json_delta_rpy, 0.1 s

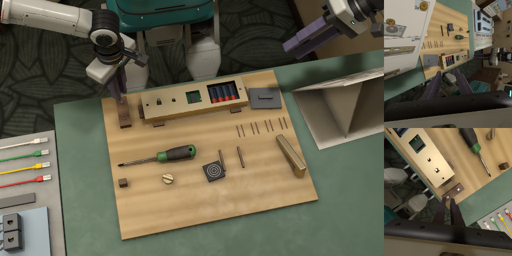R 320 -172 885, 0 0 -100, 71 -71 0, 14. L 349 273 992, 0 -71 -71, 0 -71 71, 43. Base. Camera 957 -140 1904, -43 12 -89, 21 98 3

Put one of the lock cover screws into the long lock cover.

{"right": {"position": {"x": 0.0, "y": 0.0, "z": -2.0}}}
